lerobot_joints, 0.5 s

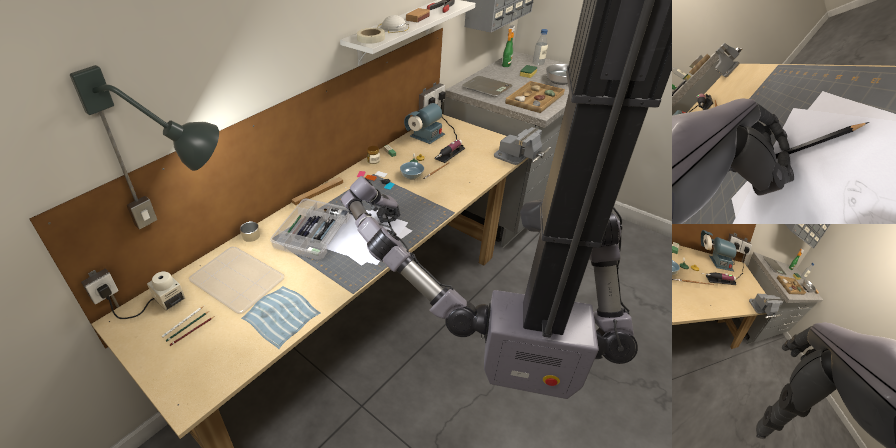R joints 141 -15 11 4 -115 16, 508 -104 369, 0 0 -100, 100 0 0, 96, tips 15 -12 123, 26 105 124, 5 106 125, -16 106 122, -40 102 103. L joints -34 125 50 -6 81 91, 511 555 2, 1 0 -100, -62 78 0, 0, tips 16 -36 108, 21 -52 109, 5 -44 72, -11 -40 64, -27 -38 57. Torso joints 112. Base. Camera -1059 239 1293, 73 26 -63, 27 -96 -7
{"right_j1.pos": 141.1, "right_j2.pos": -14.5, "right_j3.pos": 11.0, "right_j4.pos": 3.9, "right_j5.pos": -114.7, "right_j6.pos": 15.7, "right_grip.pos": 100, "right_thumb_x.pos": 15.0, "right_thumb_y.pos": -12.0, "right_thumb_z.pos": 123.1, "right_index_x.pos": 25.9, "right_index_y.pos": 105.4, "right_index_z.pos": 124.4, "right_middle_x.pos": 5.0, "right_middle_y.pos": 106.3, "right_middle_z.pos": 125.3, "right_ring_x.pos": -16.1, "right_ring_y.pos": 106.2, "right_ring_z.pos": 121.7, "right_little_x.pos": -39.7, "right_little_y.pos": 102.0, "right_little_z.pos": 103.2, "left_j1.pos": -33.6, "left_j2.pos": 125.1, "left_j3.pos": 50.0, "left_j4.pos": -5.9, "left_j5.pos": 80.6, "left_j6.pos": 90.8, "left_grip.pos": 0, "left_thumb_x.pos": 15.6, "left_thumb_y.pos": -36.2, "left_thumb_z.pos": 107.8, "left_index_x.pos": 21.3, "left_index_y.pos": -51.8, "left_index_z.pos": 109.5, "left_middle_x.pos": 5.0, "left_middle_y.pos": -43.6, "left_middle_z.pos": 71.6, "left_ring_x.pos": -11.3, "left_ring_y.pos": -40.0, "left_ring_z.pos": 63.5, "left_little_x.pos": -27.1, "left_little_y.pos": -37.6, "left_little_z.pos": 57.2, "t1.pos": 112.1, "forward.pos": 0.0, "left.pos": 0.0, "turn_left.pos": 0.0}

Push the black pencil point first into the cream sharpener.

{"right_j1.pos": 141.1, "right_j2.pos": -14.5, "right_j3.pos": 11.1, "right_j4.pos": 3.9, "right_j5.pos": -114.7, "right_j6.pos": 15.7, "right_grip.pos": 100, "right_thumb_x.pos": 15.0, "right_thumb_y.pos": -12.0, "right_thumb_z.pos": 123.1, "right_index_x.pos": 25.9, "right_index_y.pos": 105.4, "right_index_z.pos": 124.4, "right_middle_x.pos": 5.0, "right_middle_y.pos": 106.3, "right_middle_z.pos": 125.3, "right_ring_x.pos": -16.1, "right_ring_y.pos": 106.2, "right_ring_z.pos": 121.8, "right_little_x.pos": -39.7, "right_little_y.pos": 102.0, "right_little_z.pos": 103.2, "left_j1.pos": -33.6, "left_j2.pos": 125.8, "left_j3.pos": 48.5, "left_j4.pos": -5.4, "left_j5.pos": 82.1, "left_j6.pos": 91.1, "left_grip.pos": 0, "left_thumb_x.pos": 16.4, "left_thumb_y.pos": -45.6, "left_thumb_z.pos": 103.8, "left_index_x.pos": 20.3, "left_index_y.pos": -42.8, "left_index_z.pos": 103.8, "left_middle_x.pos": 5.0, "left_middle_y.pos": -43.6, "left_middle_z.pos": 66.5, "left_ring_x.pos": -11.4, "left_ring_y.pos": -40.0, "left_ring_z.pos": 58.5, "left_little_x.pos": -27.1, "left_little_y.pos": -38.6, "left_little_z.pos": 53.3, "t1.pos": 112.1, "forward.pos": 0.2, "left.pos": -0.1, "turn_left.pos": 0.0}
